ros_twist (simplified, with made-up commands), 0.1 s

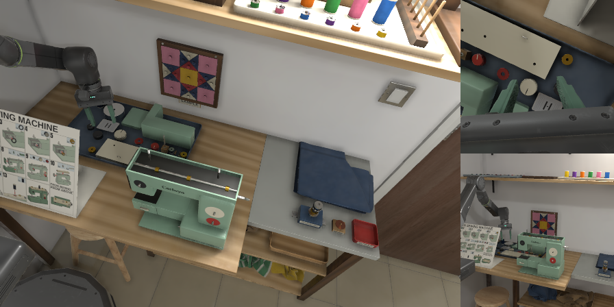R 625 -96 129, -17 -18 -97, -46 88 -9, 60. Base. Camera -12 -622 892, 64 5 -77, 22 -97 12

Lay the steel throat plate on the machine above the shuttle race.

twist: {linear: {x: 0.104, y: 0.096, z: -0.053}, angular: {x: -0.37, y: 0.22, z: 1.49}}
gripper: {position: 0.060}
cmd_vel: {linear: {x: 0.000, y: 0.000}, angular: {z: 0.00}}
